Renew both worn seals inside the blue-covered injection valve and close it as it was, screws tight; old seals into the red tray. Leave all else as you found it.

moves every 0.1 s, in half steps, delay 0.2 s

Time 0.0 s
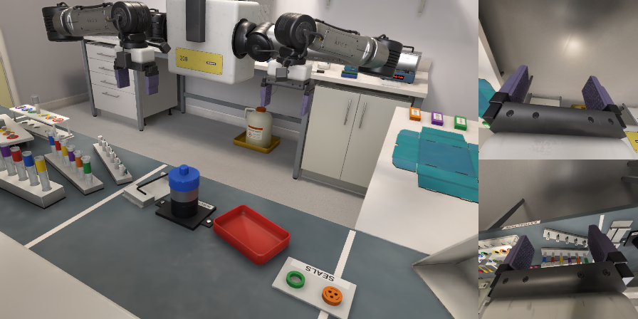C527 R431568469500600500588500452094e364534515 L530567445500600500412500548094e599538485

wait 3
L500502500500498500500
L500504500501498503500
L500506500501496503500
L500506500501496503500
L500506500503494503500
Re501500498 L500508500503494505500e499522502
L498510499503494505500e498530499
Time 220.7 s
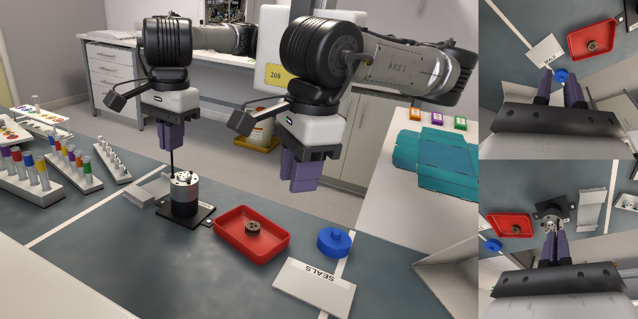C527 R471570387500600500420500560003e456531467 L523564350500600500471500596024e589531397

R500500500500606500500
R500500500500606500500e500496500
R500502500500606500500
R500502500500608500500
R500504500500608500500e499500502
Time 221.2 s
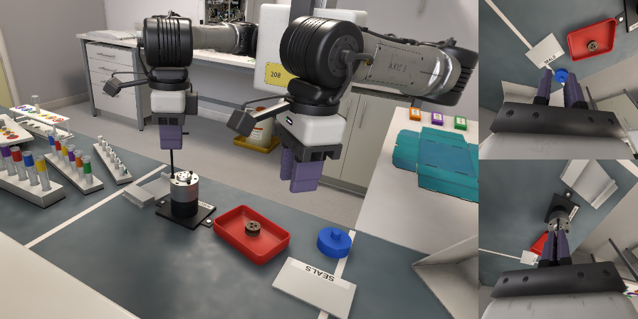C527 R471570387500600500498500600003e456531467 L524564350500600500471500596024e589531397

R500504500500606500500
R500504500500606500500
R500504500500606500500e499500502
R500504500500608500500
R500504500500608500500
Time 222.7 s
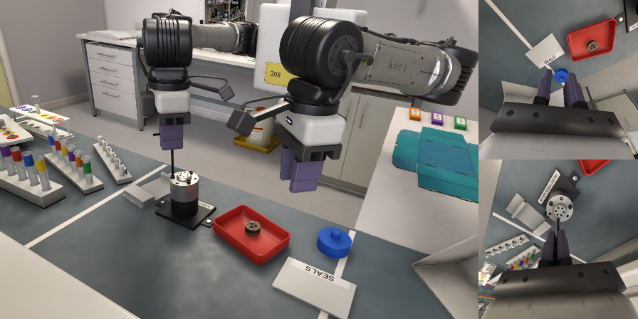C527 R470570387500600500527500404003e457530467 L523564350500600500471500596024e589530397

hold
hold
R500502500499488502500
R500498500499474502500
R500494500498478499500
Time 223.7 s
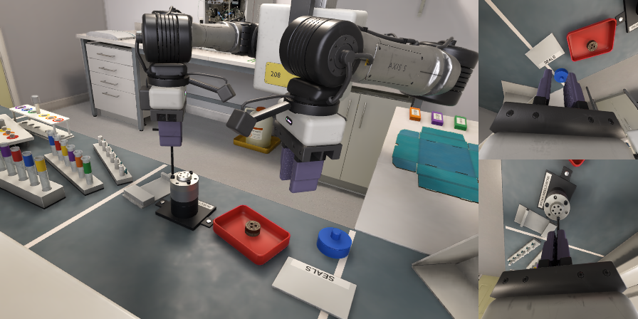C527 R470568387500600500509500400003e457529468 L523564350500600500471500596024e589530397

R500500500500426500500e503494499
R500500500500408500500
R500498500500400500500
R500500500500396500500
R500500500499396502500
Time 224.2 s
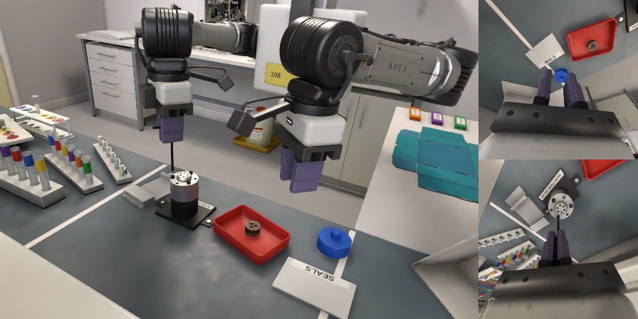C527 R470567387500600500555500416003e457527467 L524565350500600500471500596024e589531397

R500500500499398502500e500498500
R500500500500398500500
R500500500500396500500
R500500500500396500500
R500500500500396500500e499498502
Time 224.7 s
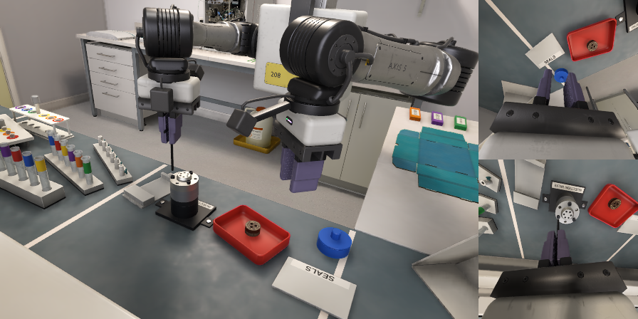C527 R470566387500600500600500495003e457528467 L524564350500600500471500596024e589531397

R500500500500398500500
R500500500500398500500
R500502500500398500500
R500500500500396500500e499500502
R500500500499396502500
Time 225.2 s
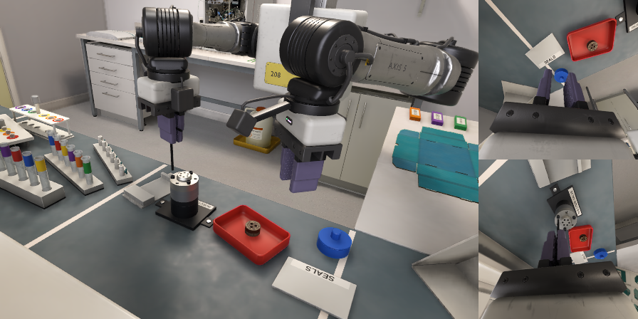C527 R471566387500600500564500577003e457529467 L523564350500600500471500596024e589531397

R500500500499396502500
R500500500500398500500
R500500500500402500500e499498502
R500500500500416500500
R500498500500434500500
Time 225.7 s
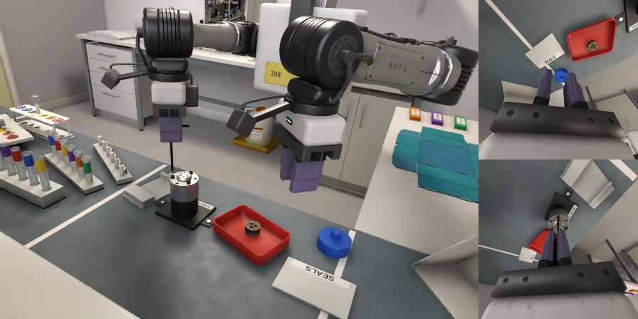C527 R471567387500600500476500597003e457530467 L524565350500600500471500596024e589530397

R505498497500460500500
R511498493500478500500
R521496488500478500500
R530492485500472500500
R533490483500470500500
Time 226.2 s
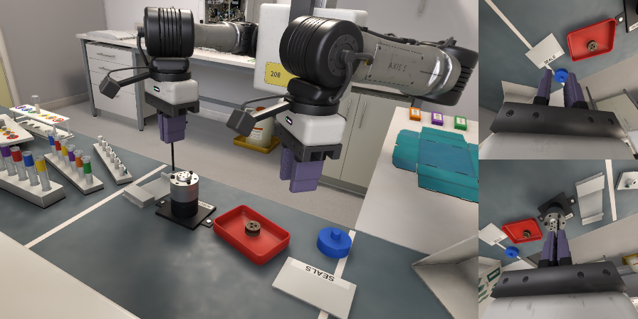C527 R471566387500600500431500573003e458529467 L523564350500600500471500596024e589530397

R530492485500472500500
R520494490500480500500
R510496495
hold
hold
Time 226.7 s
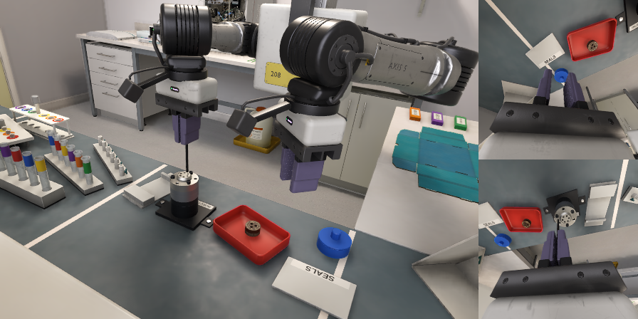C527 R479564383500600500416500554003e466528463 L524564350500600500471500596024e589530397

hold
R501506498
R501512496
R501516498
R499518502
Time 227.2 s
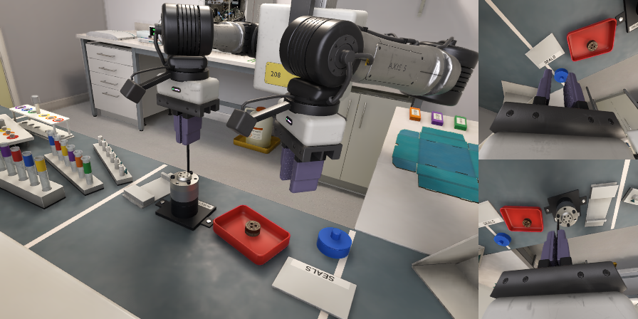C527 R479565382500600500416500554003e467528463 L523564350500600500471500596024e589530397

R499518504
R499514502
R500510500
R501508498
R501508498
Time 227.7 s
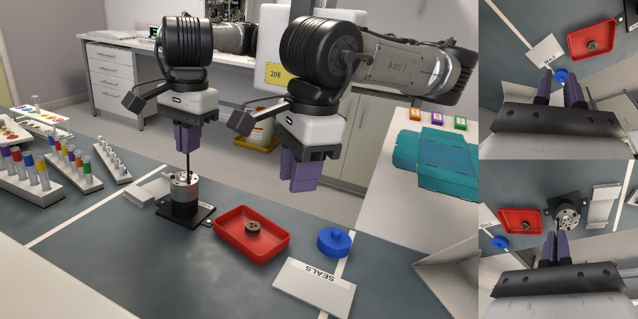C527 R479569383500600500416500554003e466531463 L523564350500600500471500596024e589530397

hold
hold
R500502500
R500502500500502500500
R500502500500524500500e499490502
R500500500500550500500
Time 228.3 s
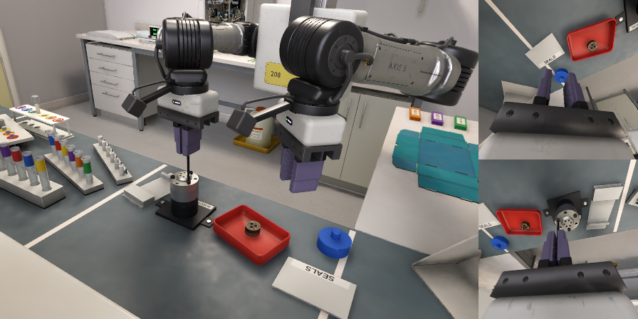C527 R479570383500600500416500554003e466531463 L523565350500600500471500596024e589531397

R500500500500578500500
R500500500500598500500
R500500500500610500500
R500500500500612500500
R500500500500610500500e500496500
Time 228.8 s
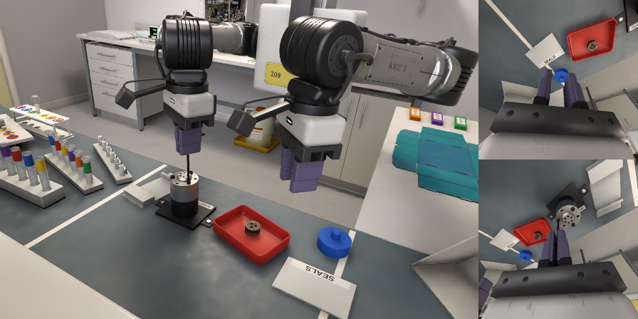C527 R479570383500600500453500589003e466531463 L524564350500600500471500596024e589531397

R500500500500610500500
R500500500500610500500
R500500500500612500500
R500500500500612500500e500496500
R500500500500610500500
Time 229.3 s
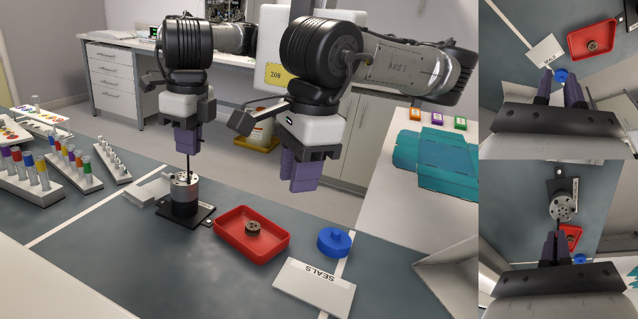C527 R479570383500600500550500587003e466531463 L524564350500600500471500596024e589531397

R500500500500610500500
R500500500500610500500
R500500500500612500500e499496502
R500500500501612498500
R500500500500612500500
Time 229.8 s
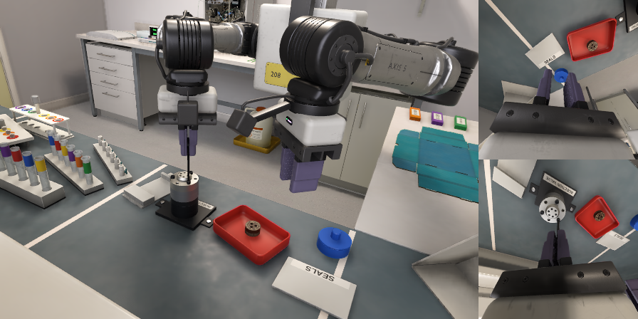C527 R479570383500600500600500505003e466531463 L524564350500600500471500596024e589531397

R500500500500610500500
R500500500500610500500e500496500
R500500500500610500500
R500500500500612500500
R500500500500612500500
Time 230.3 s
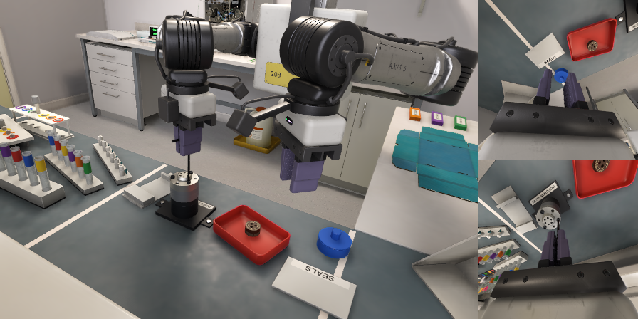C527 R479570383500600500557500418003e466530463 L524565350500600500471500596024e589530397

R500500500500610500500e499496502
R500500500500610500500
R500500500500612500500
R500500500500608500500
R500500500500592500500e499494502
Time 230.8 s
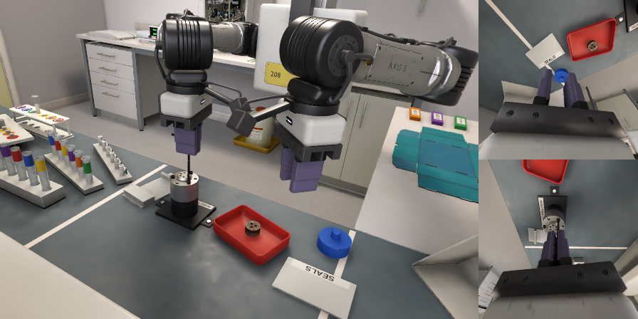C527 R479570383500600500462500408003e466530463 L523564350500600500471500596024e589531397

R500500500500566500500
R500498500500524500500
R500494500499490502500
R499492502500484500500
R499492502500488500500
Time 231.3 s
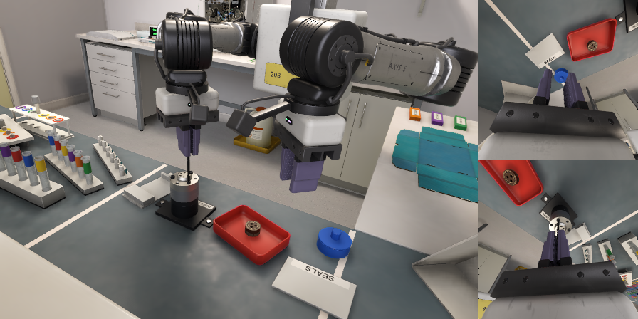C527 R479570383500600500412500452003e466529463 L524564350500600500471500596024e589531397

R499496502500474500500
R500498500500450500500
R500500500500422500500
R500500500500402500500
R500500500500394500500e500498500
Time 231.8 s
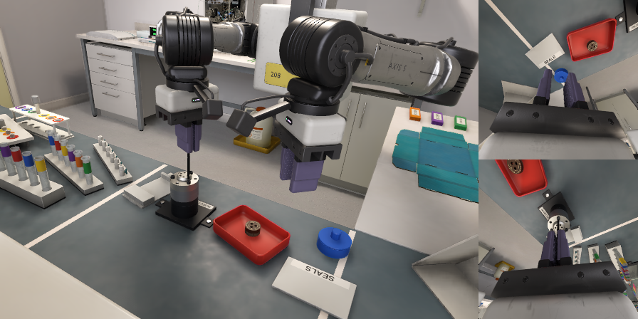C527 R479568383500600500427500431003e465529463 L523564350500600500471500596024e589531397

R500500500500390500500
R500500500500390500500
R500502500500390500500
R500500500500390500500e503498499
R500500500500390500500
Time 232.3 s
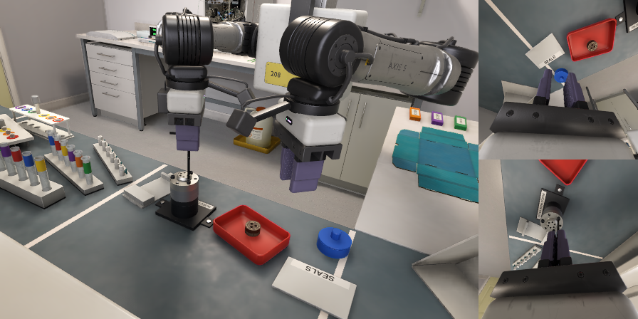C527 R479568383500600500503500400003e465529463 L523564350500600500471500596024e589530397

R500498500500390500500
R500500500500390500500
R500500500500390500500e499500502
R500500500500390500500
R500500500499390502500
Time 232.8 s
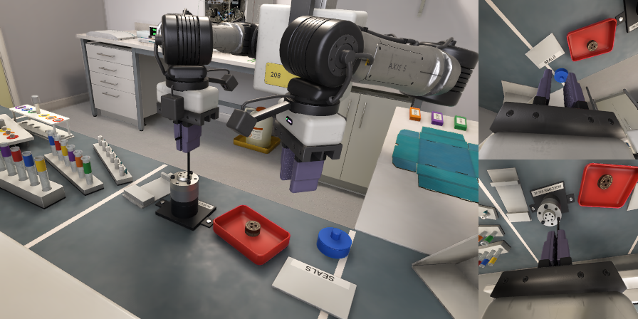C527 R479568383500600500590500457003e466530463 L524564350500600500471500596024e589531397

R500502500499388502500e497498503
R500500500500390500500
R500498500500390500500
R500500500500390500500
R500500500500390500500
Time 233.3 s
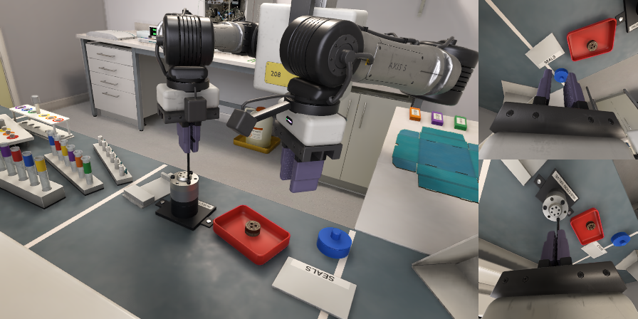C527 R479568383500600500585500553003e465529463 L524564350500600500471500596024e589530397

R498500499500390500500e503494499
R500500500500390500500
R500498500500390500500
R500500500500390500500
R500500500500390500500
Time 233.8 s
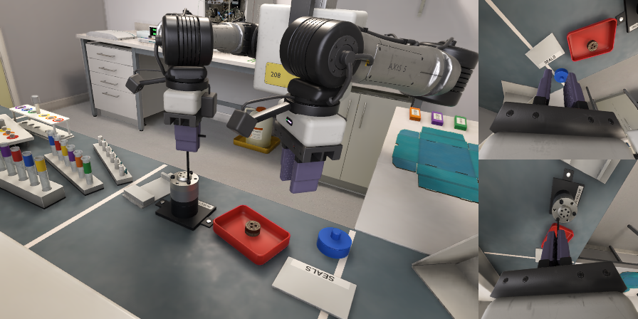C527 R479568383500600500502500600003e465530463 L524565350500600500471500596024e589531397

R500500500500392500500e500498500
R500500500500410500500
R501500498498432499500
R503502499498462499500
R501504498500486500500
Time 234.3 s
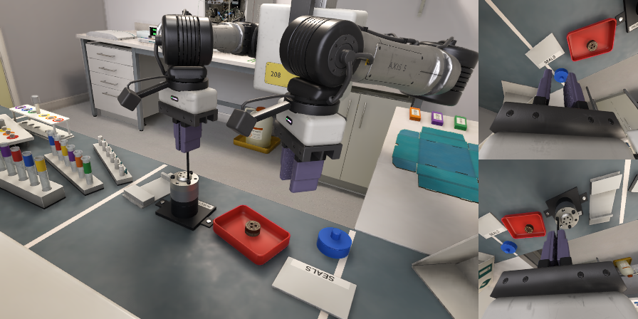C527 R479568383500600500420500560003e466530463 L523564350500600500471500596024e589530397

R498506499
R500508500
R500506500
hold
hold
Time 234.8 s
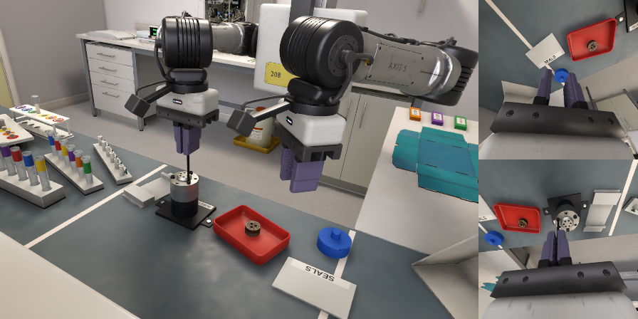C527 R479569383500600500411500546003e466531463 L524564350500600500471500596024e589530397

R500500500500524500500
R500500500500552500500
R500500500500582500500e499494502
R500500500500600500500
R500500500500610500500
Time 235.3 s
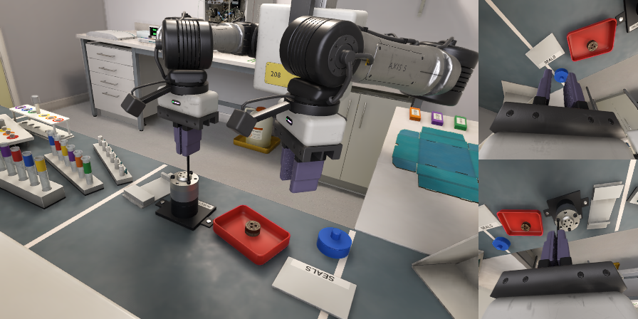C527 R479570383500600500420500561003e465531463 L524564350500600500471500596024e589530397

R500500500500612500500
R500500500500614500500
R500500500500614500500e500496500
R500500500500612500500
R500500500501612498500
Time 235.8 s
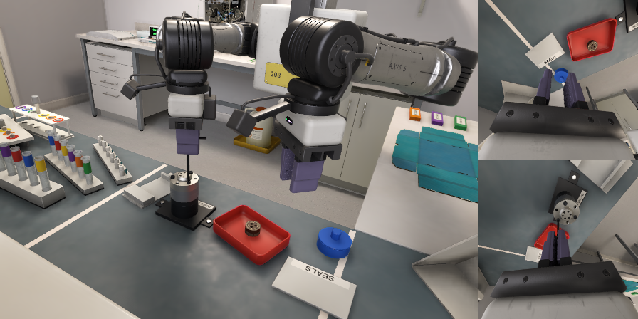C527 R479570383500600500505500600003e465531463 L524564350500600500471500596024e589531397

R500500500501614498500e503498497
R500500500500614500500
R500500500500612500500
R500500500500612500500
R500500500501612498500e499496502
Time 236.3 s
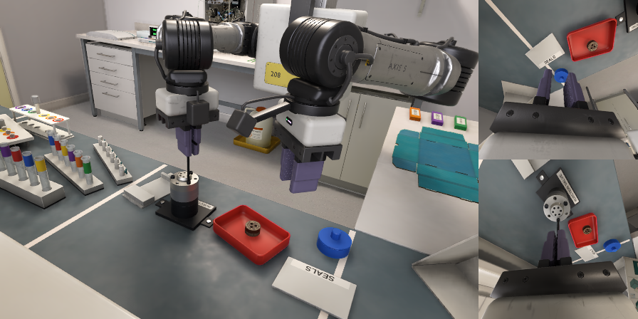C527 R479570383500600500588500548003e466531463 L524565350500600500471500596024e589531397

R500500500500612500500
R500500500500614500500
R500500500500614500500
R500500500500612500500e499498502
R500500500500612500500
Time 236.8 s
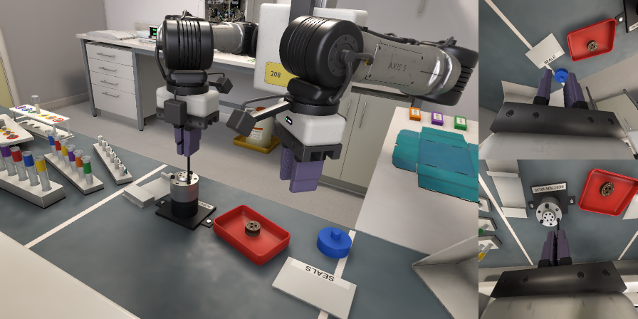C527 R479570383500600500591500460003e466530463 L523564350500600500471500596024e589530397

R500500500500614500500
R500500500500612500500e499498502
R500500500500612500500
R500500500500612500500
R500500500500614500500e499496504
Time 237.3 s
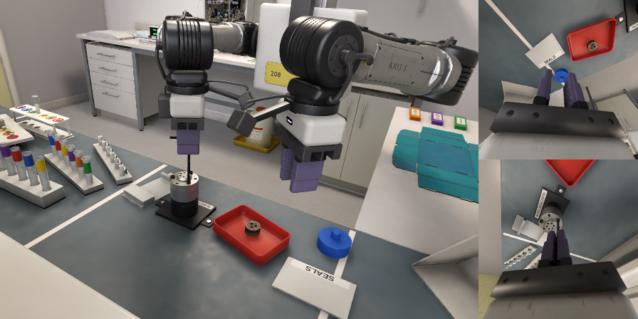C527 R479570383500600500503500400003e466530463 L524564350500600500471500596024e589530397

R500500500500610500500
R500500500500592500500
R500500500500568500500
R500498500500526500500
R500494500500490500500
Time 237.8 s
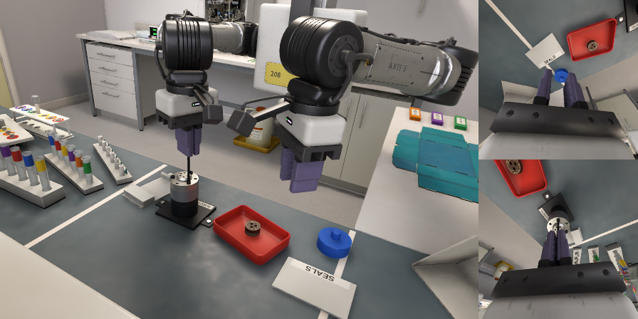C527 R479570383500600500419500441003e466530463 L524565350500600500471500596024e589530397

R498492499500484500500
R498492499500488500500
R498496499500474500500
R500498500500450500500e503494499
R500502500500422500500
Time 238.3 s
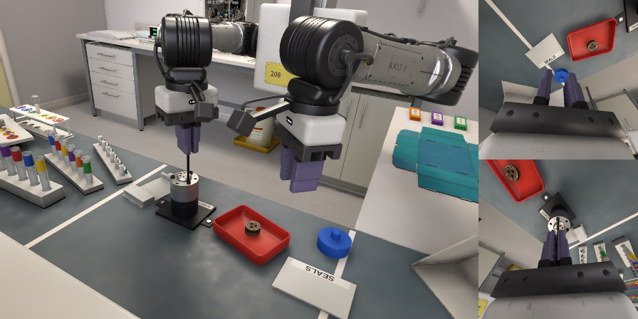C527 R479569383500600500417500445003e466530463 L524564350500600500471500596024e589530397

R500500500500402500500
R500500500500392500500
R500500500500390500500e500498500
R500500500500390500500
R498500499500390500500
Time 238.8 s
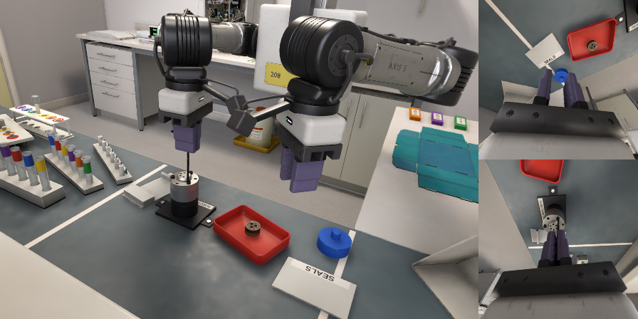C527 R479568382500600500474500404003e466530463 L524564350500600500471500596024e589531397

R500500500500390500500
R500500500500390500500e503498499
R500500500500390500500
R500500500500390500500
R500500500500390500500
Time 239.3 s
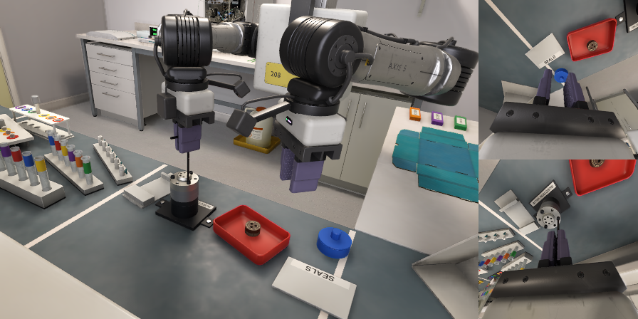C527 R479569383500600500559500419003e466530463 L523565350500600500471500596024e589531397

R500500500500390500500e499496502
R500500500500390500500
R500498500500390500500
R500500500500390500500
R500500500500390500500
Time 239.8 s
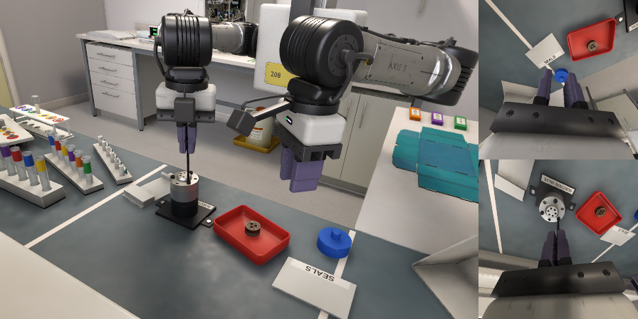C527 R479568382500600500599500515003e466529463 L523564350500600500471500596024e589530397

R500500500500390500500e499498504
R500500500498390499500
R500498500498390499500
R500500500500390500500
R500500500499388502500e501496498
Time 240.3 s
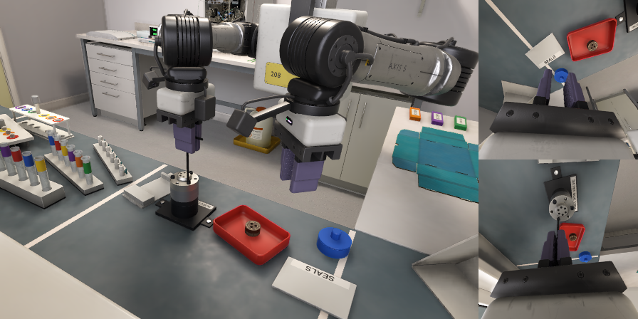C527 R479568383500600500540500591003e466530463 L524565350500600500471500596024e589531397

R500500500499390502500
R498500499500390500500
R500500500500392500500
R500500500500410500500
R500500500500432500500
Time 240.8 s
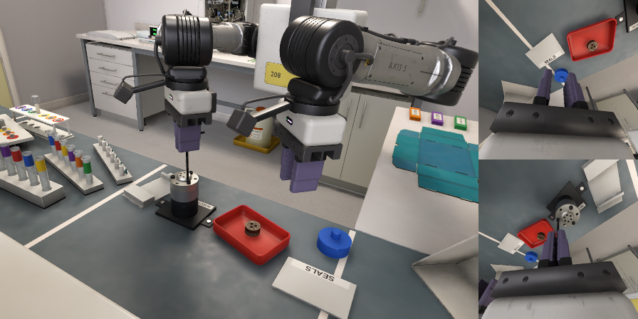C527 R479569383500600500445500583003e466530463 L524564350500600500471500596024e589531397

R502502501500462500500e501494498
R504504501500486500500
R502506501
R500510500
hold
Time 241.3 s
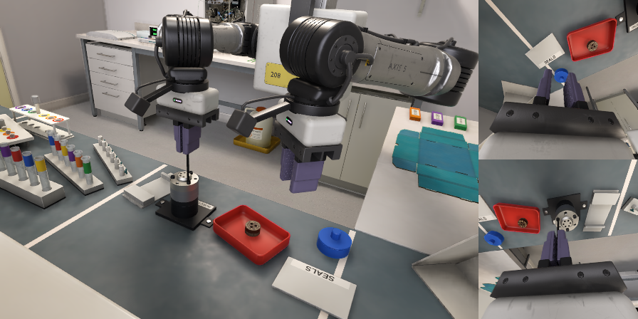C527 R479569383500600500411500545003e466530463 L524565350500600500471500596024e589531397

hold
hold
R500500500500524500500
R500500500500552500500
R500500500500582500500
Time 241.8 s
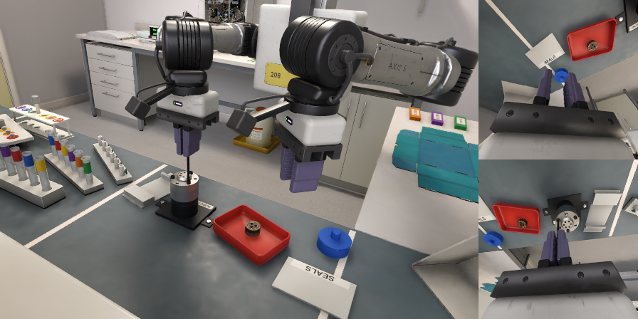C527 R479570383500600500411500545003e466531463 L524564350500600500471500596024e589531397

R500500500500602500500
R500500500500610500500e501494498
R500500500500612500500
R500500500500612500500
R500500500500612500500
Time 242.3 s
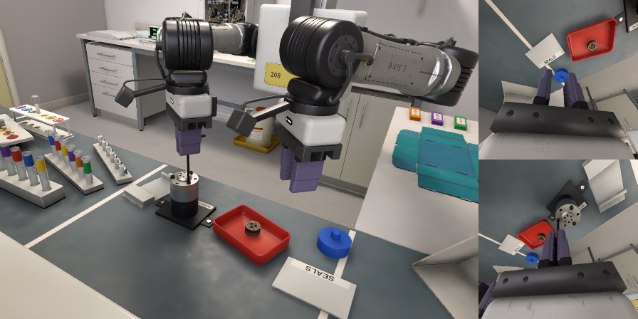C527 R479570383500600500465500594003e466531463 L523564350500600500471500596024e589531397

R500500500500612500500
R500500500500614500500e500496500
R500500500500614500500
R500500500500614500500
R500500500500612500500
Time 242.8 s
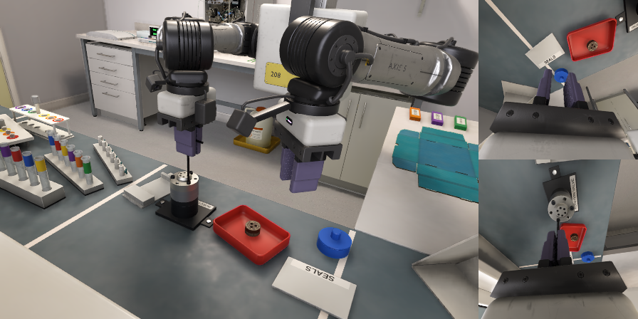C527 R479570383500600500553500585003e466531463 L524564350500600500471500596024e589531397

R500500500500612500500e503494499
R500500500501614498500
R500500500500614500500
R500500500500612500500
R500500500500612500500
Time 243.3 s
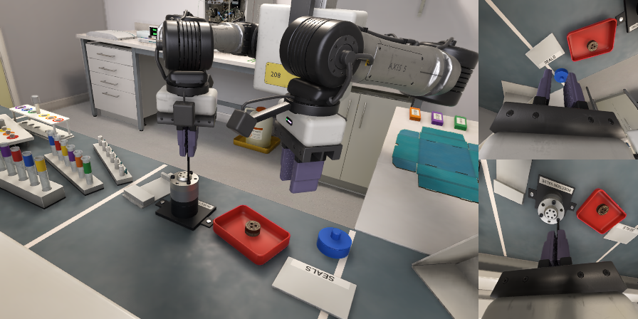C527 R479570383500600500599500488003e466530463 L524565350500600500471500596024e589531397

R500500500501614498500e500496500
R500500500500612500500
R500500500500612500500
R500500500500614500500
R500500500500614500500e500496500
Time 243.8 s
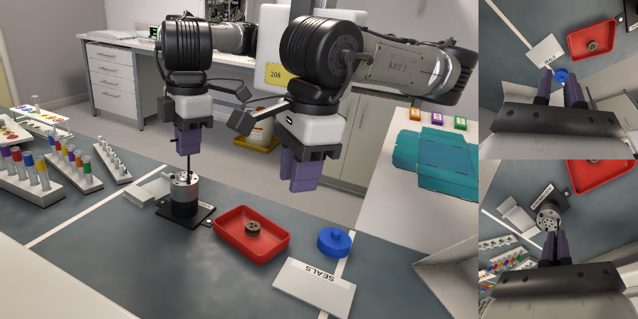C527 R479570383500600500542500409003e466530463 L523564350500600500471500596024e589531397

R500500500500612500500
R500500500500612500500
R500500500500610500500
R500500500500594500500e497498503
R500500500500568500500
